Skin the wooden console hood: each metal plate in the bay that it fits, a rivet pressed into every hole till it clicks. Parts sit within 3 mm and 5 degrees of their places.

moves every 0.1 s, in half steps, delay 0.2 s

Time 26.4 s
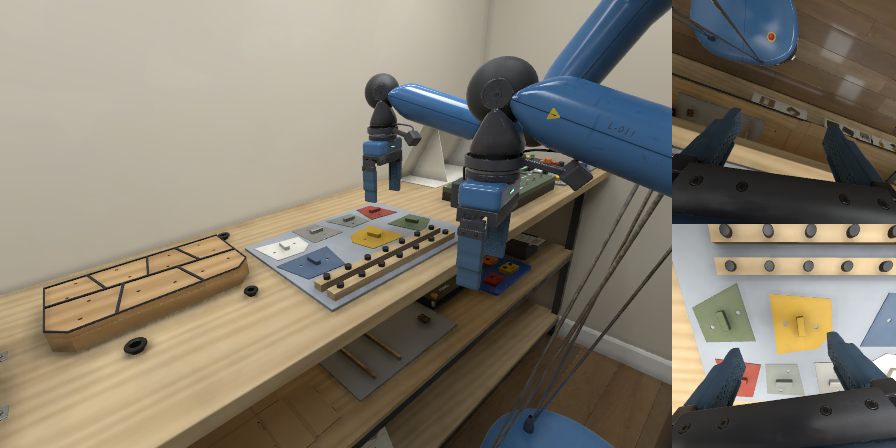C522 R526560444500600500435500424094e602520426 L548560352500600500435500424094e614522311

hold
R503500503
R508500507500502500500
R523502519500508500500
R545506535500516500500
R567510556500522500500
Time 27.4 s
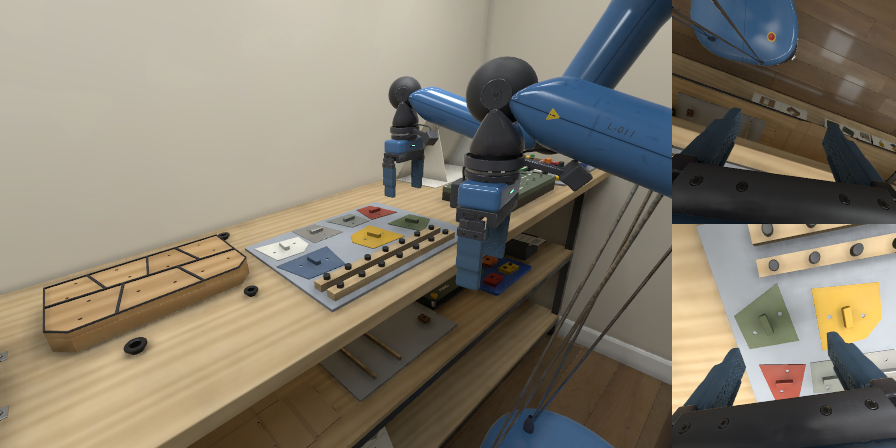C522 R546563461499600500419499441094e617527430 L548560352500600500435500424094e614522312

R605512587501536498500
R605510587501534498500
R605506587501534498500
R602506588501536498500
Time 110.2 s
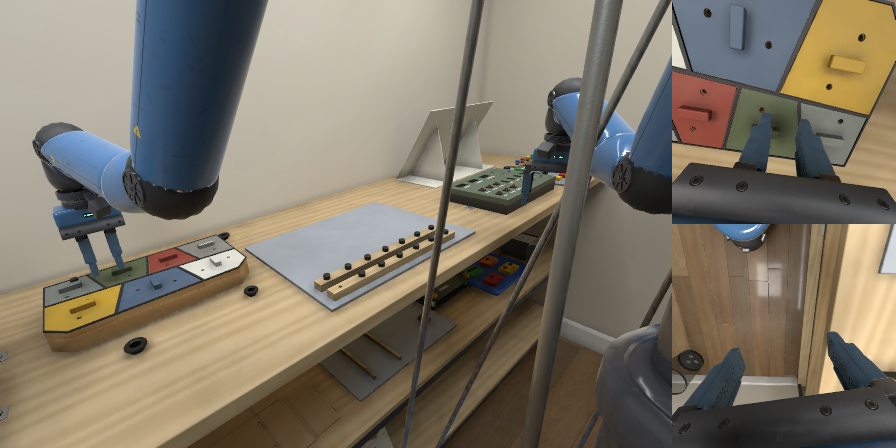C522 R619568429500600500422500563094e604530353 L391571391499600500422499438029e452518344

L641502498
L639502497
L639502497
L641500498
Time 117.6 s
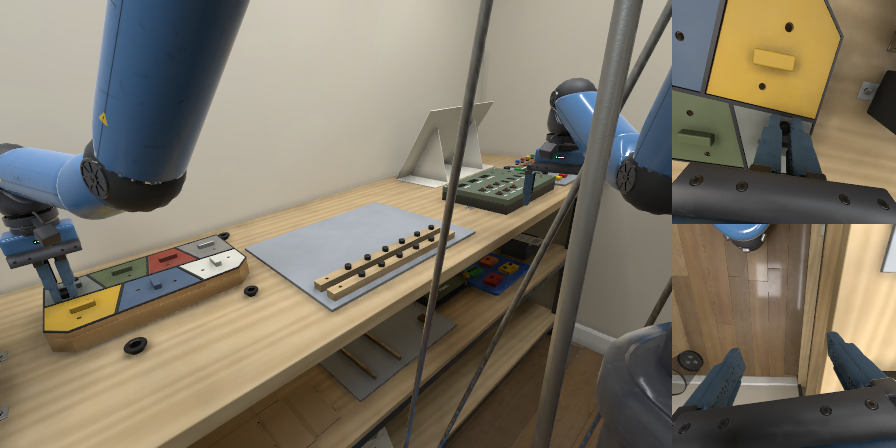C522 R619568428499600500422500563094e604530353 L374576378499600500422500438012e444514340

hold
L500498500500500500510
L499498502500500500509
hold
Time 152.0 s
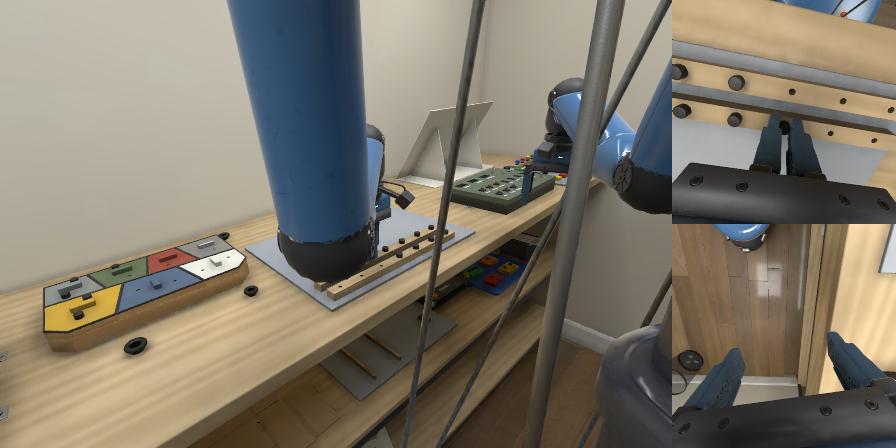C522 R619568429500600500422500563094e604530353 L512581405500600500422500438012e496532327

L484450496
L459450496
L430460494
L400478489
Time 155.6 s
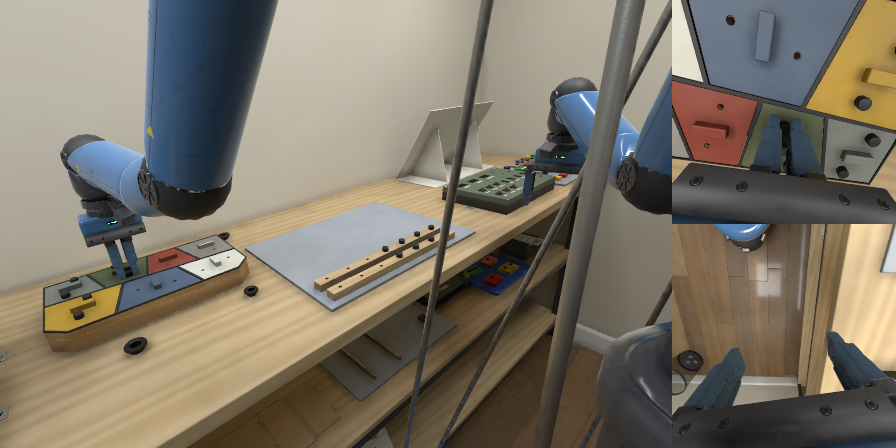C522 R620568428499600500422499563094e604530353 L393576394499600500422499437012e455519345

L500502500
L500500500
hold
hold
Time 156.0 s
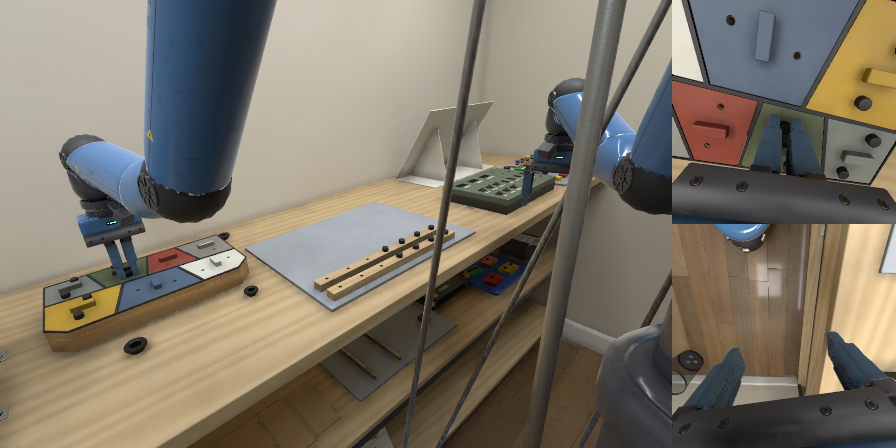C522 R619568429500600500422500563094e604530353 L393576394500600500422500437012e455519344

L500500500500500500510
L500498500500500500509
hold
hold
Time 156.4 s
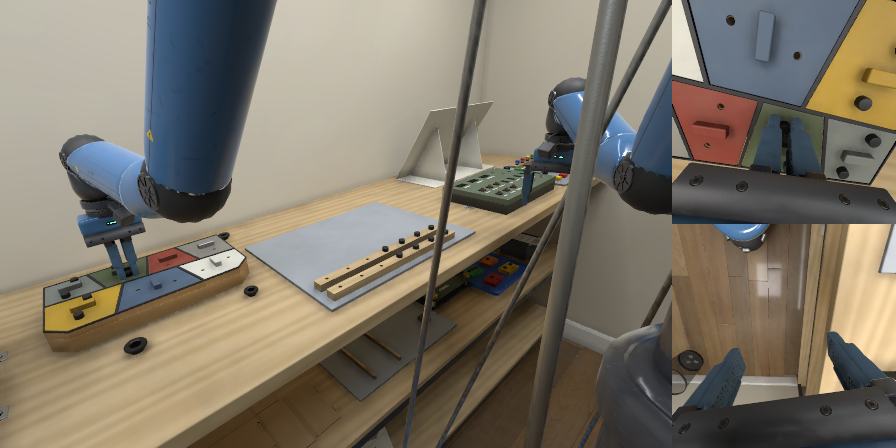C522 R619568429500600500422500563094e604530353 L393576394500600500422500438012e455519344

hold
hold
L500500500
hold
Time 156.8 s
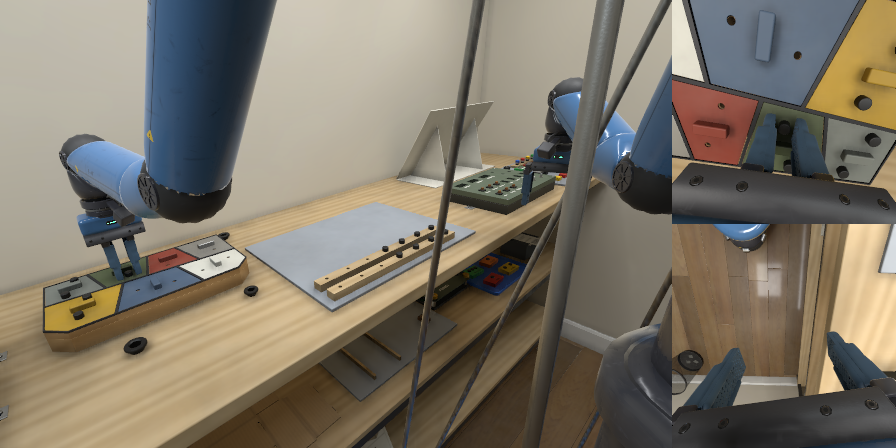C522 R619568429500600500422500563094e604530353 L393576394500600500422500438021e455519344

hold
L500492500
L502484501500500500509
L511478500
L525474502500496500500
L552482504500492500500
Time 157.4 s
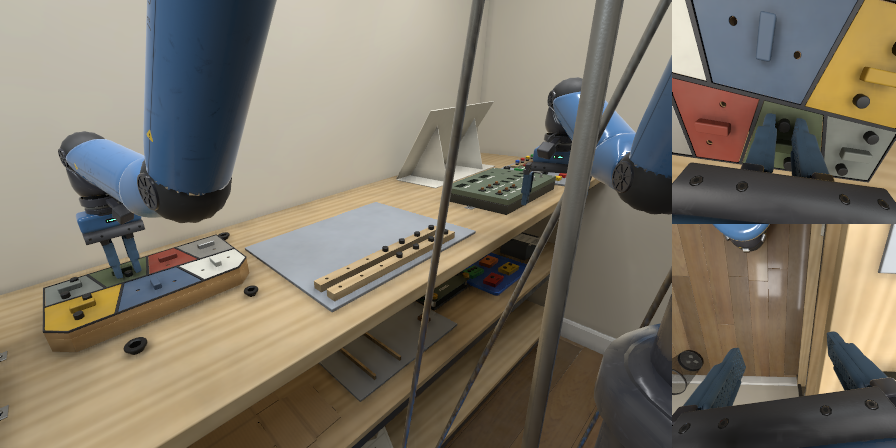C522 R619568429500600500422500563094e604530353 L393575395500600500422500437021e455519344

L583492506498488499500
L611498510498484499500
L628500512500482500500
L636502511501480498500
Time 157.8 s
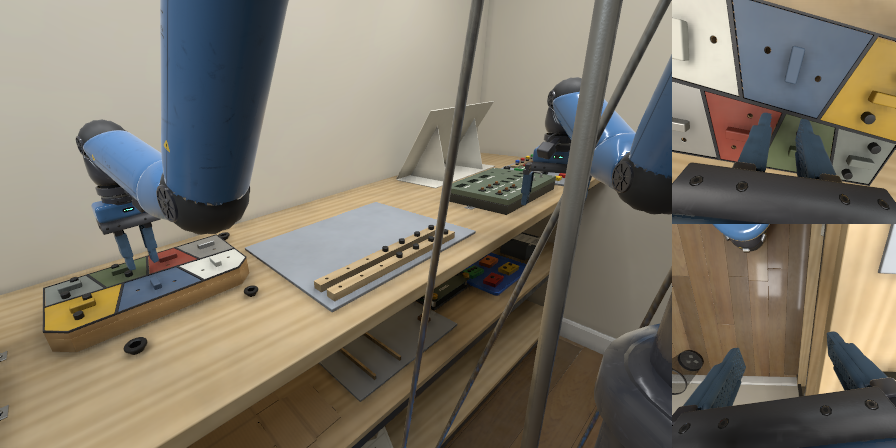C522 R619568429500600500422500563094e604530353 L404571395500600500426500433030e463523342

L639502510501480498500
L638500512501480498500
L638500512501478498500
L638502513501478498500
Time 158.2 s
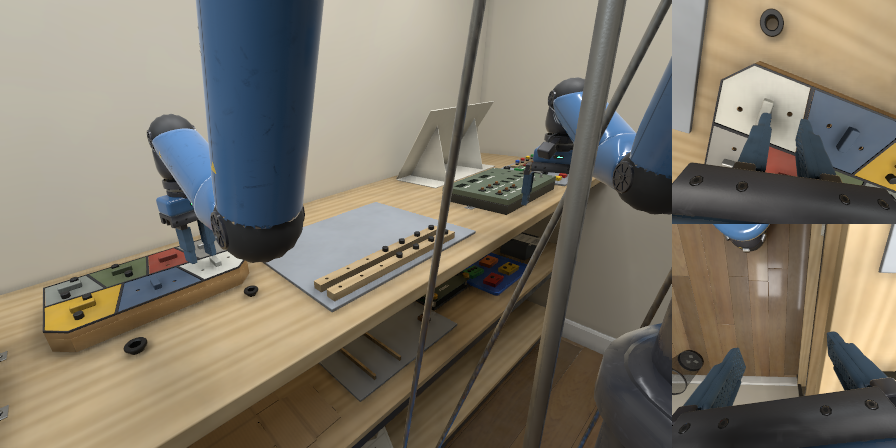C522 R619568429500600500422500563094e604530353 L433571398499600500436500423030e479530334

L638502513499480497500
L640500512499480497500
L640500512501480498500
L638500512501480498500
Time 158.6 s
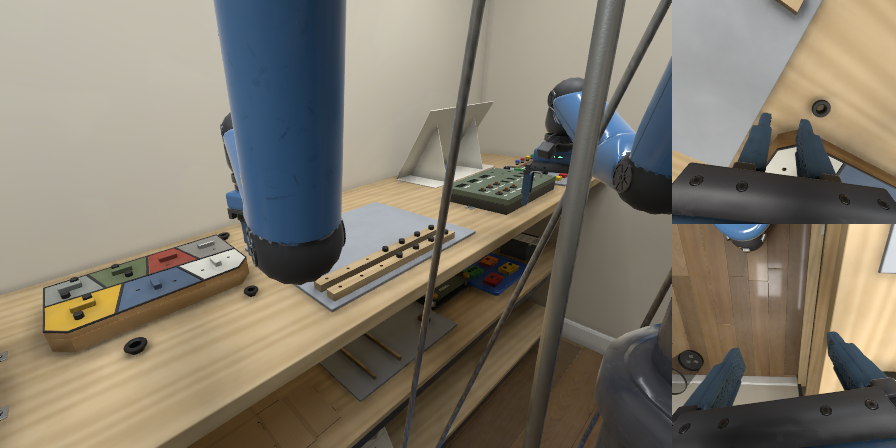C522 R619568429500600500422500563094e604530353 L463571400500600500449500414030e489532327

L638500513501480498500
L639500514501480498500
L638502513501480498500
L629506513501480498500
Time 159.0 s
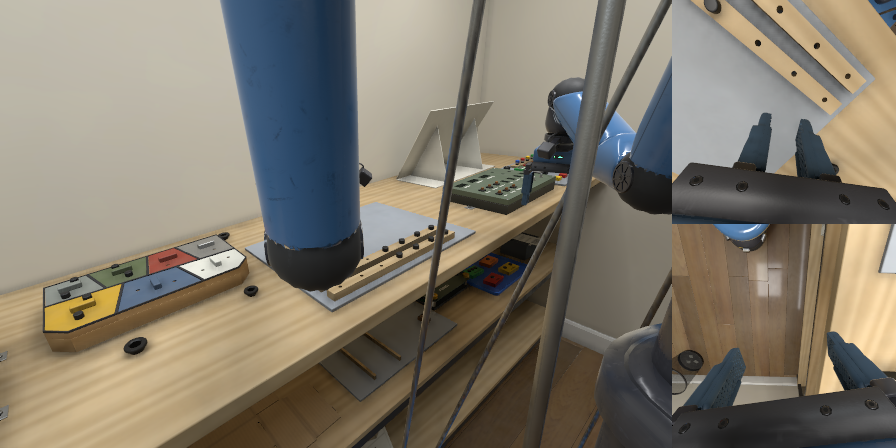C522 R619568429500600500422500563094e604530353 L493571402499600500463500407030e493532325

L615512512501482498500
L586518510501488498500
L556520505501492498500
L526514503
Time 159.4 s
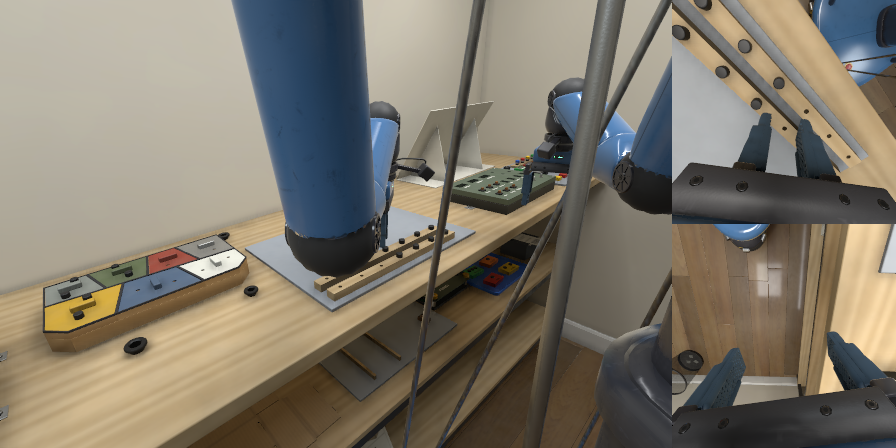C522 R619568429500600500422500563094e604530353 L524573405499600500477500403030e499531331

L509506503
L502500501
hold
hold
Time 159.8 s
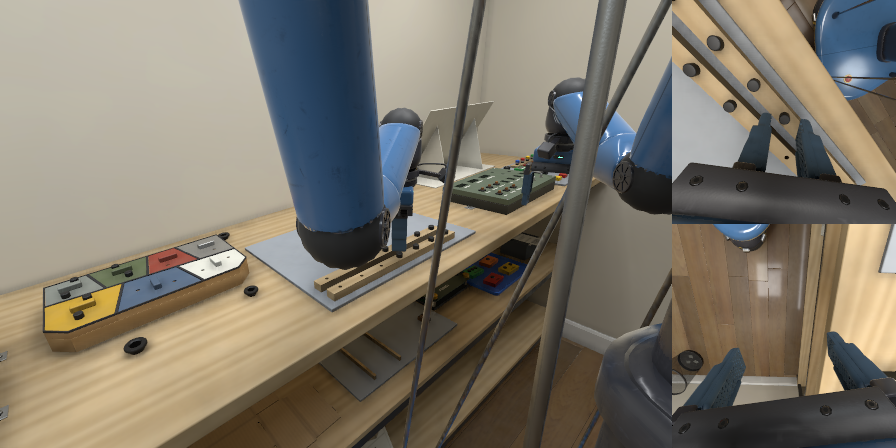C522 R619568429500600500422500563094e604530353 L529575405499600500480500402030e500531332

hold
L500510500
L500520500
L500522500
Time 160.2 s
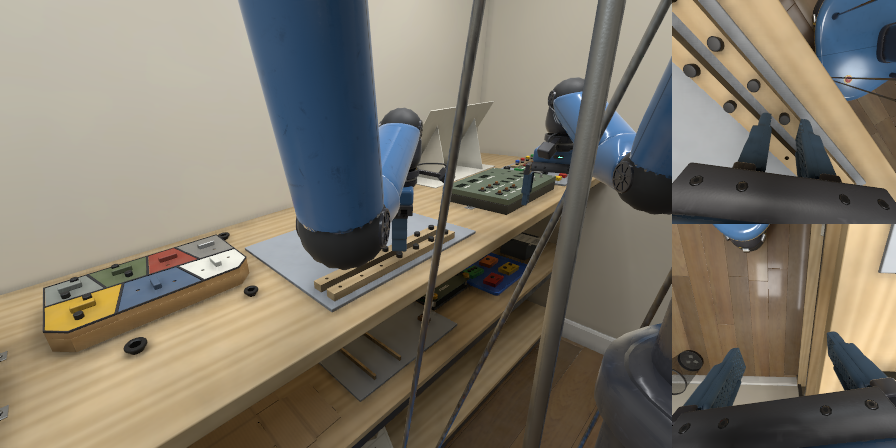C522 R619568429500600500422500563094e604530353 L529575405500600501480501402030e500531332

L500520500500500500470
L501514498
L501506498
L500502500
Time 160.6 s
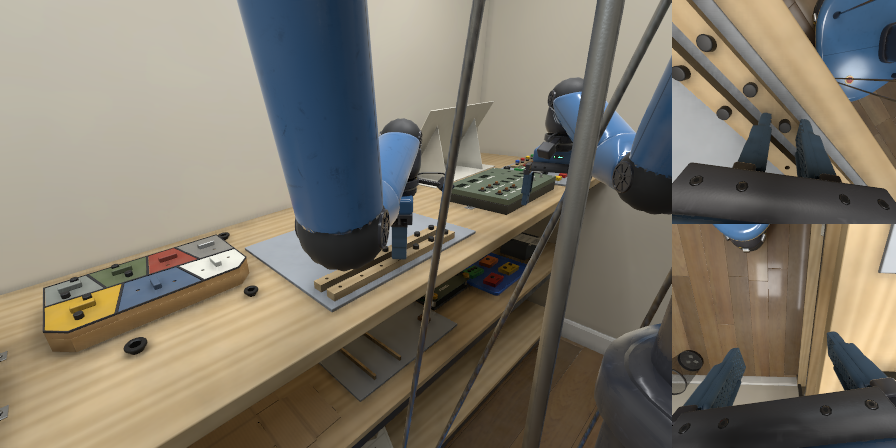C522 R619568429500600500422500563094e604530353 L529580405500600500480500402030e500531331

hold
hold
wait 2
L500494500
L498486499
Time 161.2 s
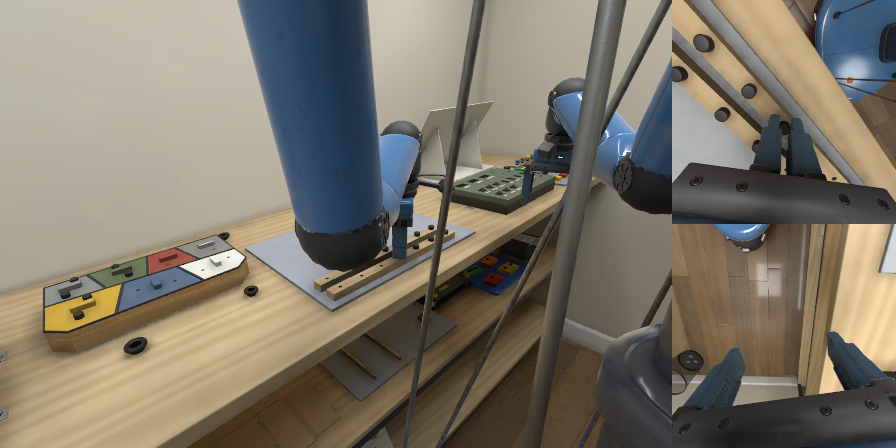C522 R619568429500600500422500563094e604530353 L529580405500600500480500402012e500531331

L496468499500498500500
L488452498
L467448492500494500500
L441456487498490499500
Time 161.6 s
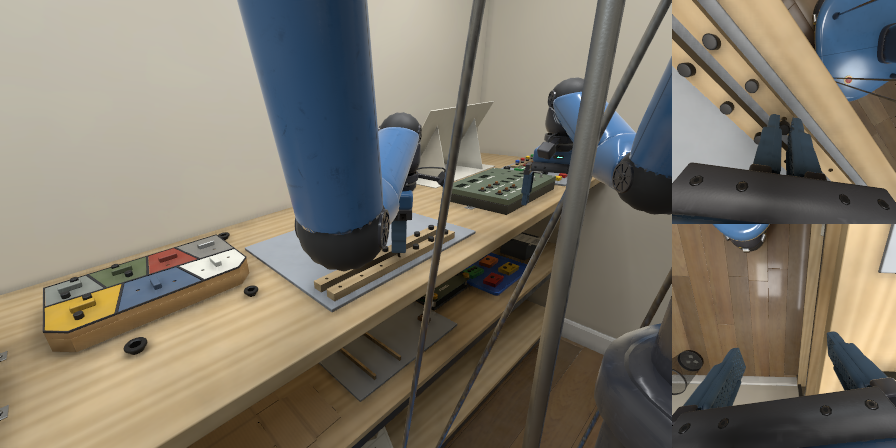C522 R619568429500600500422500563094e604530353 L528575405500600500481500402012e500531332

L411474481498486499500
L389488477500482500500
L376498472499480502500
L372500473499480502500
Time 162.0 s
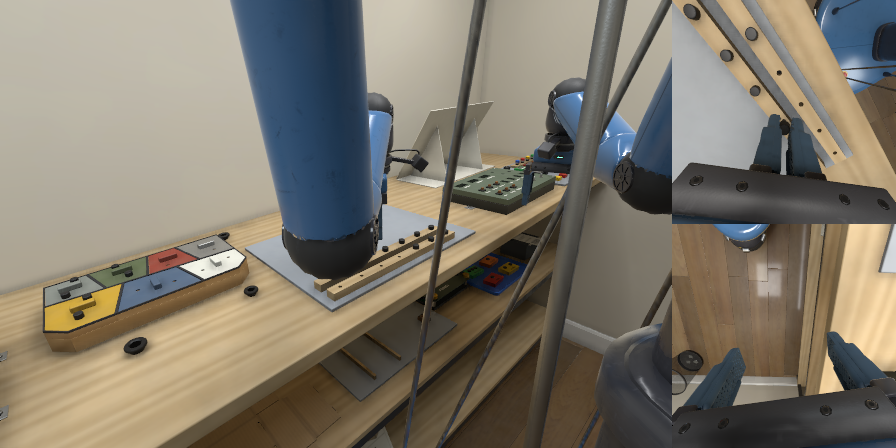C522 R619568429500600500422500563094e604530353 L513568402501600500489500401012e497532328

L370500472499480502500
L370500472499478502500
L369502474499478502500
L369502474499478502500
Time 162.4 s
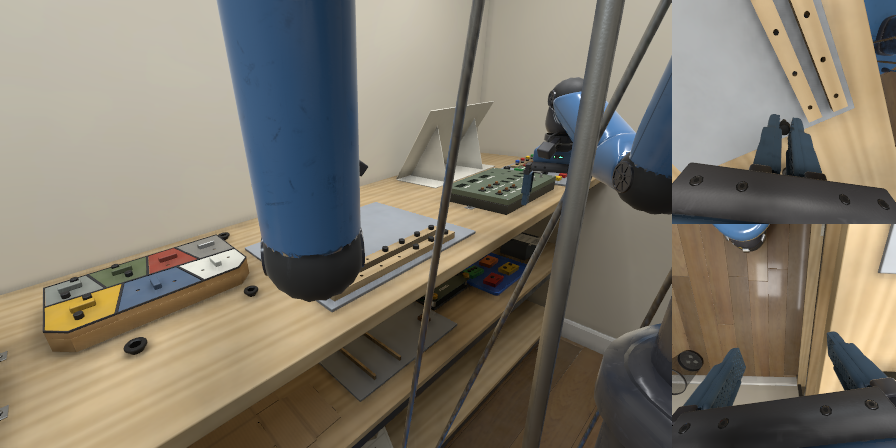C522 R619568429500600500422500563094e604530353 L485567396501600500505500400012e492533321

L370500472499480504500
L368500471499480504500
L367500473499478502500
L367500473499478502500
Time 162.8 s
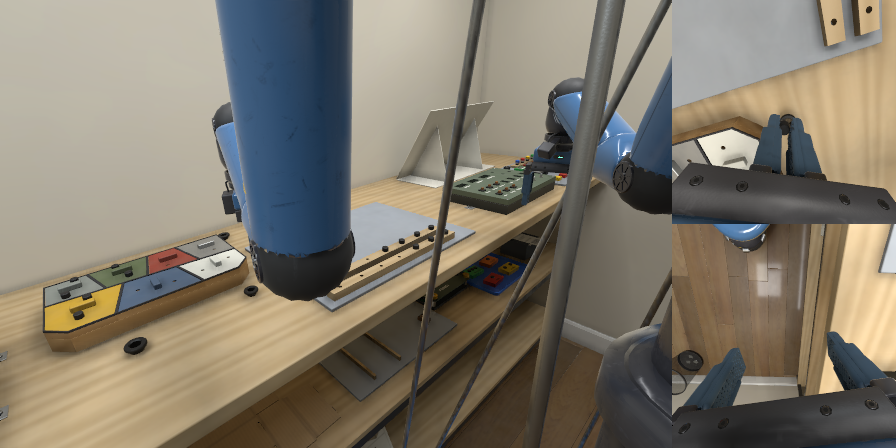C522 R619568429500600500422500563094e604530353 L457567391501600500520500402012e490533321

L367500473499478502500
L369500474501480503500
L377500475501480503500
L391502478499482502500
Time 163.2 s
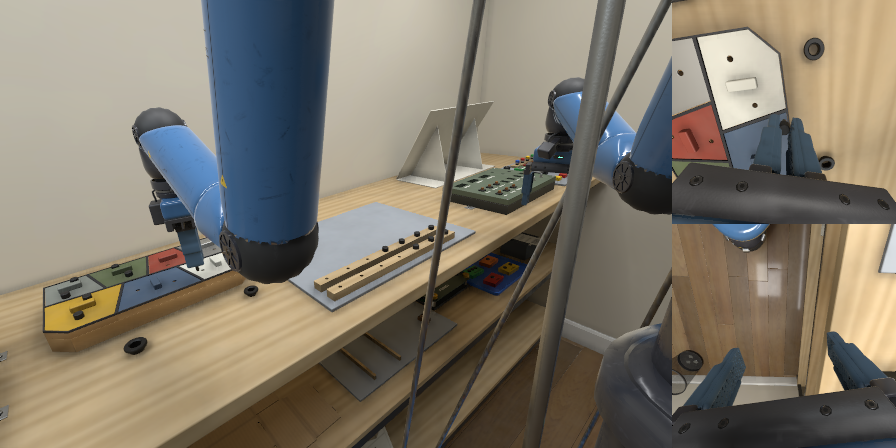C522 R619568429500600500422500563094e604530353 L428567385501600500536500407012e481531328

L419506483499488502500
L446510489499492502500
L472508494
L489504500499498502500
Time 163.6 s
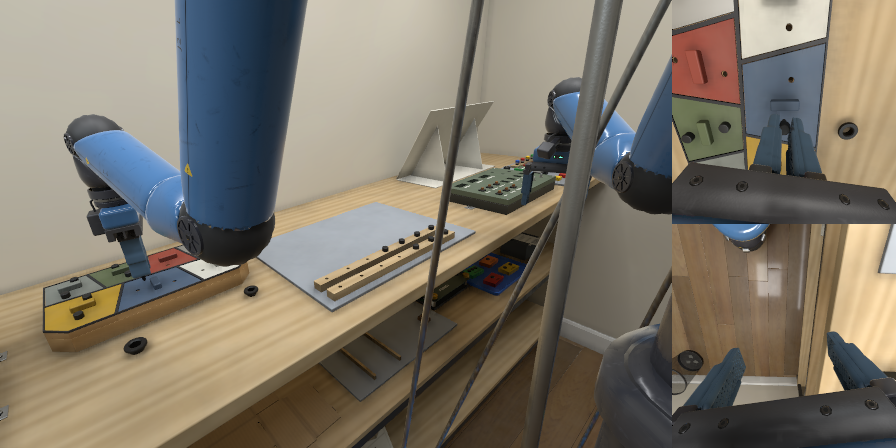C522 R619568429500600500422500563094e604530353 L408569381501600501547500412012e469528333

hold
hold
hold
L500506500
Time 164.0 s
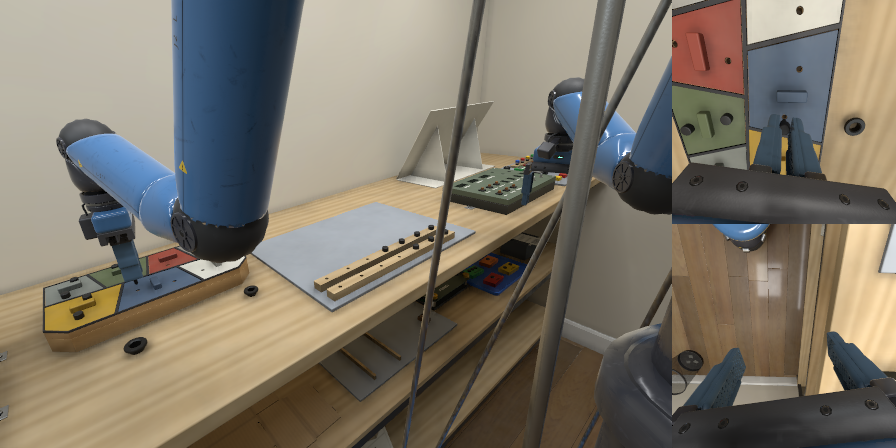C522 R619568429500600500422500563094e604530353 L405570380500600500548500412012e467527333

L501514498
L501520498
L500522500
L500524500
L500524500
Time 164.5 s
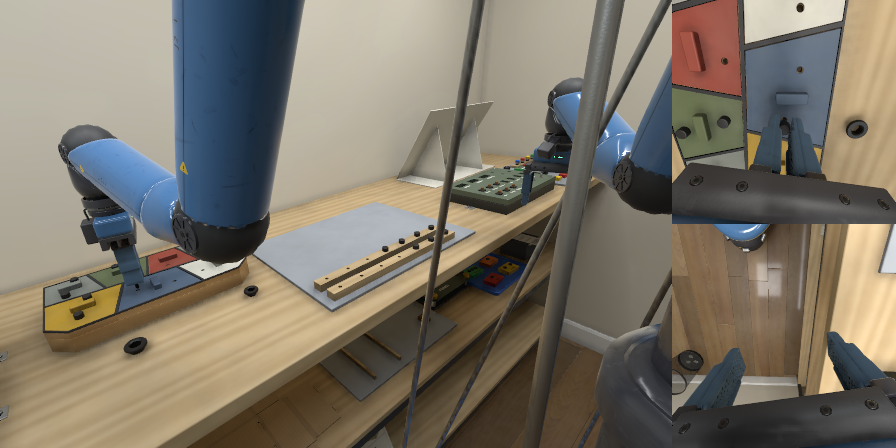C522 R619568429500600500422500563094e604530353 L405572380500600500548500412012e468527333

L500524500
L500524500
L500526500
L500524500
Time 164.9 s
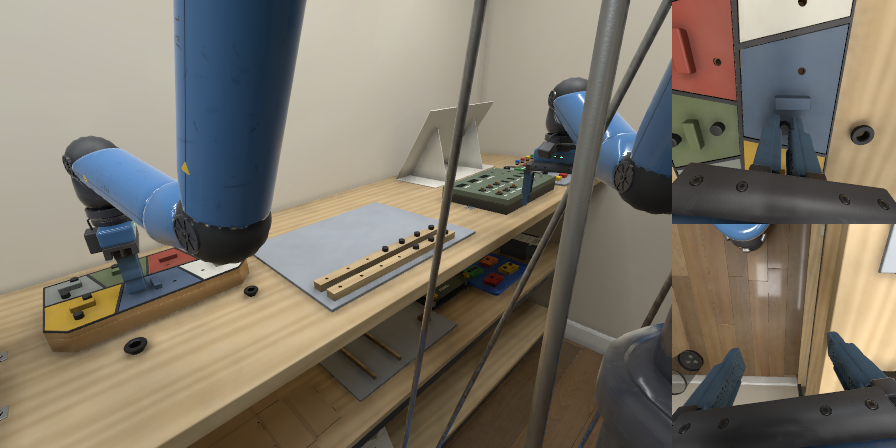C522 R619568428500600500422500563094e604530353 L405576380500600500548500412012e468527333

L500512500
L500500500
L500496500
hold
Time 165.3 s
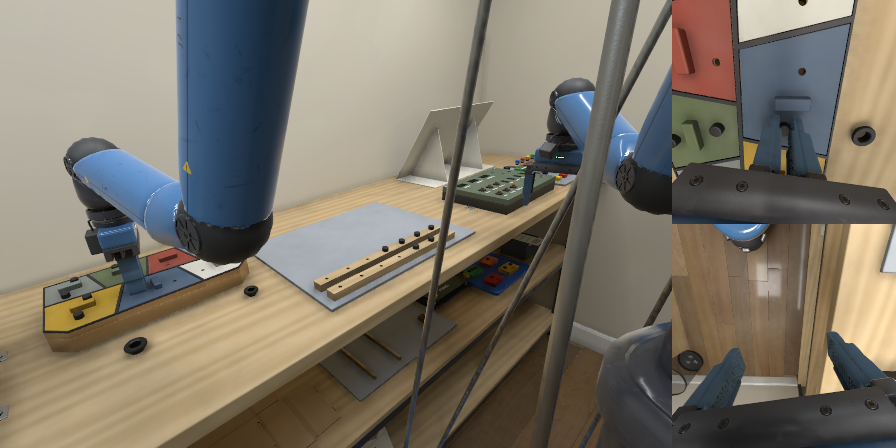C522 R619568428499600500422500563094e604530353 L405576380500600500548500412013e468528333

hold
L500496500500500500510
L500496500500500500508
hold
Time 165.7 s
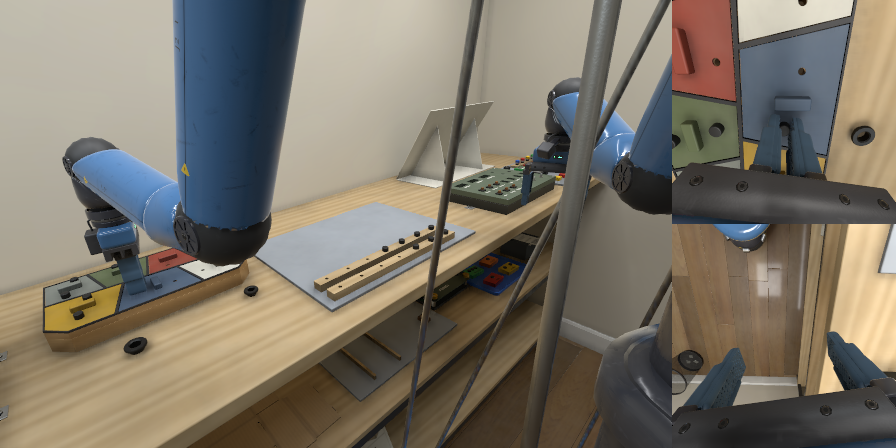C522 R619568429500600500422500563094e604530353 L405576380500600500548500412012e468528332

hold
hold
hold
hold
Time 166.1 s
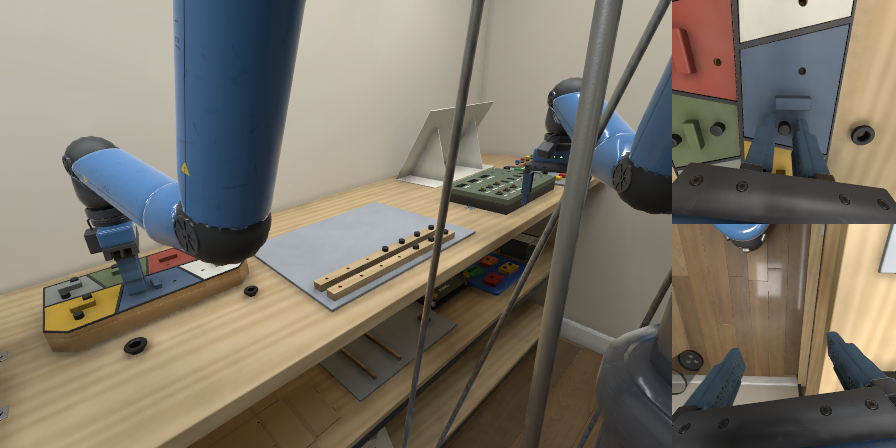C522 R619568429500600500422500563094e604530353 L405576380500600500548500412022e468528333

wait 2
L500492500
L502486501500500500509
L509478503
L525474507
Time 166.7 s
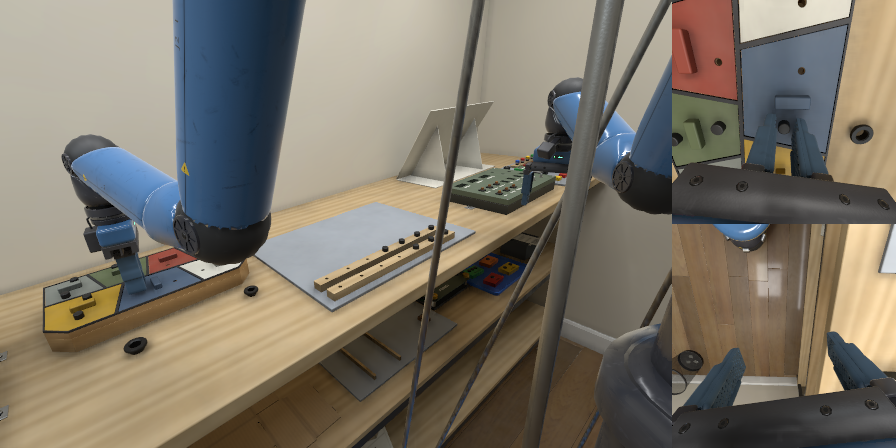C522 R619568429500600500422500563094e604530353 L405575380500600500548500412020e468528333

L552482515
L581494523
L608500530
L626500535
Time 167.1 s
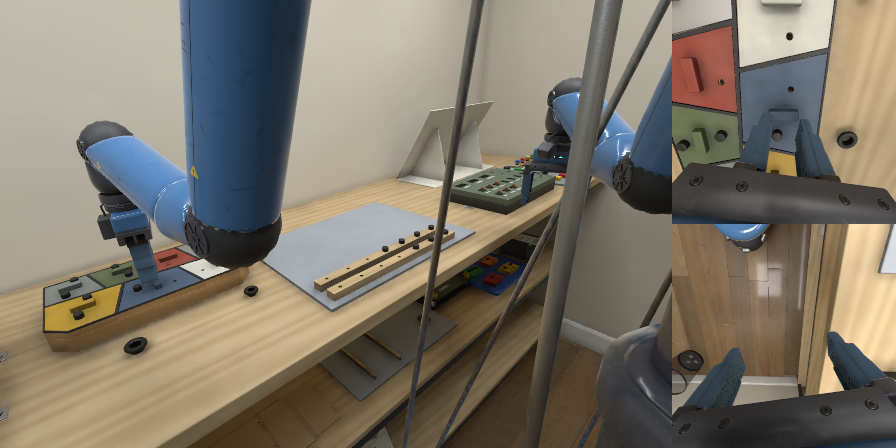C522 R619568429500600500422500563094e604530353 L413571383500600500548500412029e471528332

L633500537
L633500537
L633500537
L633500537
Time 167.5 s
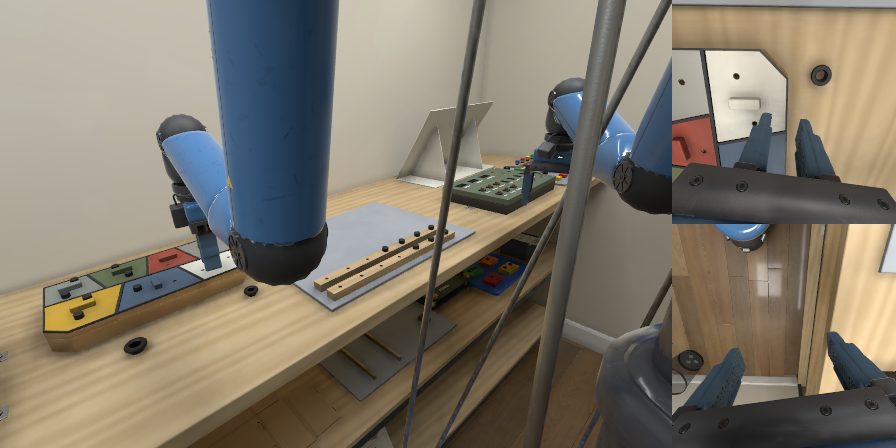C522 R619568429500600500422500563094e604530353 L441571390499600500548500412029e483532327

L633502539
L634500540
L634500540
L634500540
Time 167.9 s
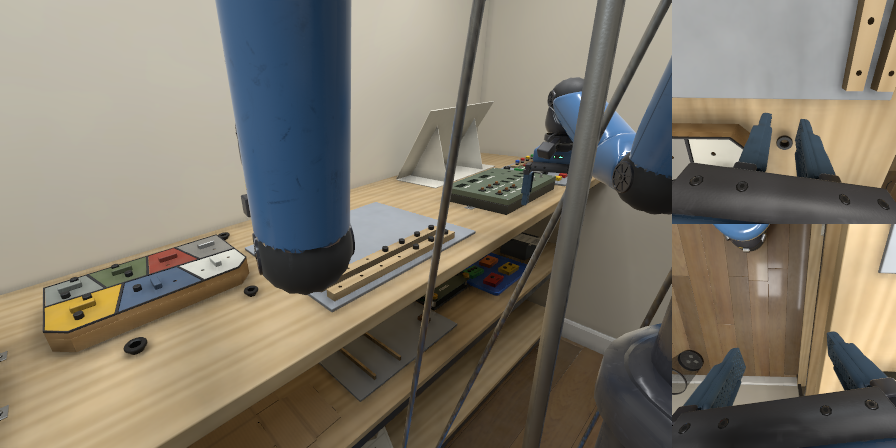C522 R619568429500600500422500563094e604530353 L470571398499600500548500412029e490532324

L634500540
L633500539
L624506538
L611512534
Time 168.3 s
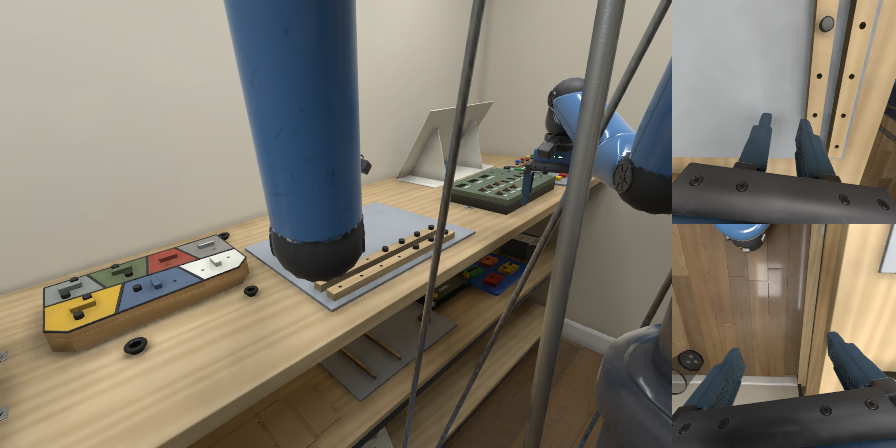C522 R619568429500600500422500563094e604530353 L499571406499600500548500412029e493532328

L583518524
L552520515
L526512509
hold
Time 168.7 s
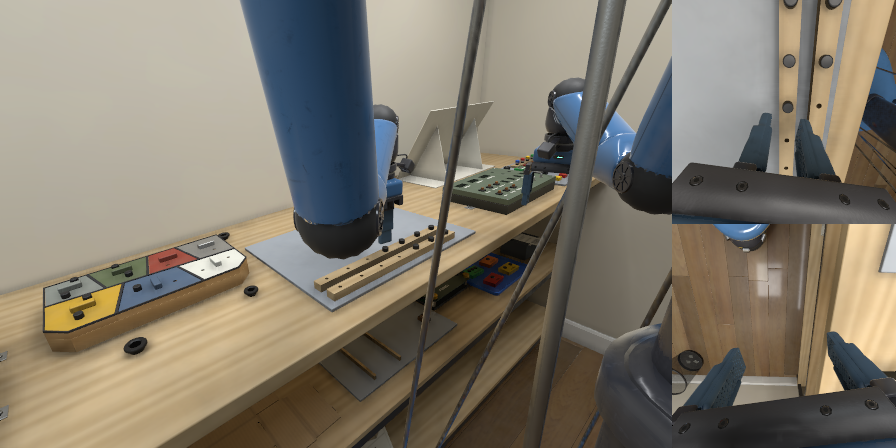C522 R619568429500600500422500563094e604530353 L521574412499600500548500412029e499530336

hold
L499500502
hold
hold
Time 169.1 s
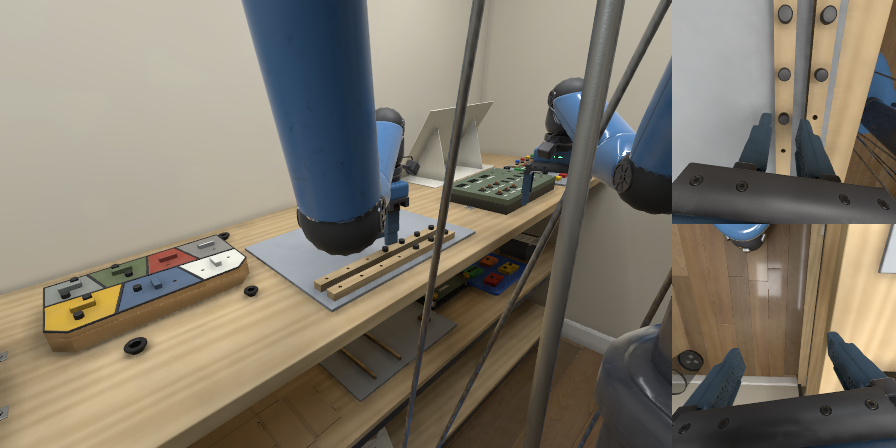C522 R619568429500600500422500563094e604530353 L523575413500600500548500412029e500530338

L500508500
L498518499
L499524497
L501522498500500500470
L501514498
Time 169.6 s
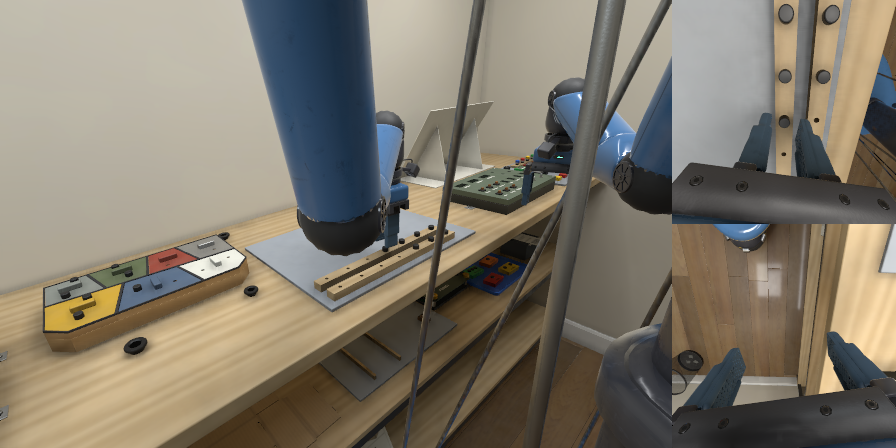C522 R619568429500600500422500563094e604530353 L523577413500600500548500412029e500530337

L500506500
hold
hold
hold
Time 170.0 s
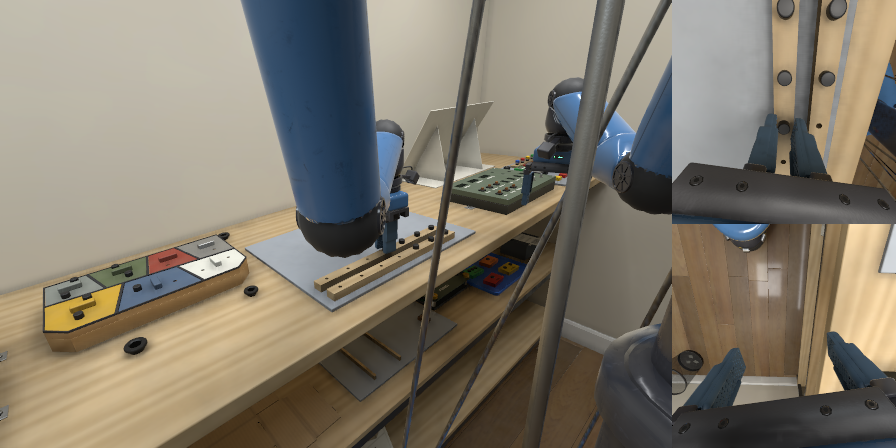C522 R619568429500600500422500563094e604530353 L523580413500600500548500412013e500530337

hold
L500494500
L498484499
L494464498
L485448495
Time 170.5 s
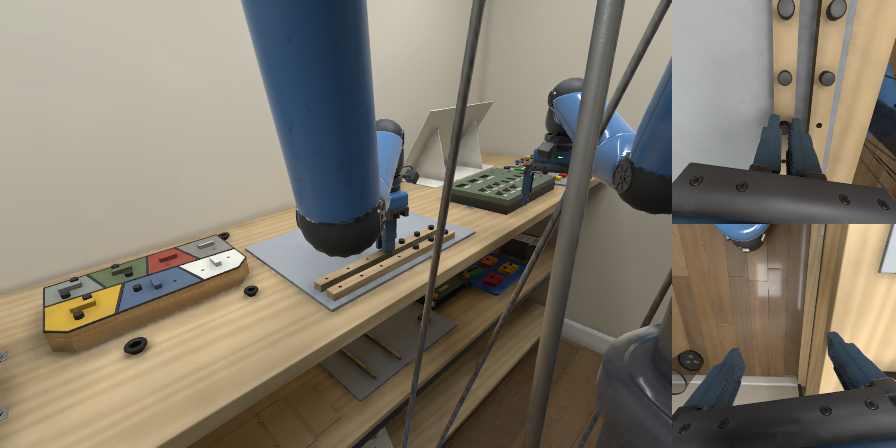C522 R619568429500600500422500563094e604530353 L523580413500600500548500412012e500530337

L461448490
L432458482
L401476473
L380492467
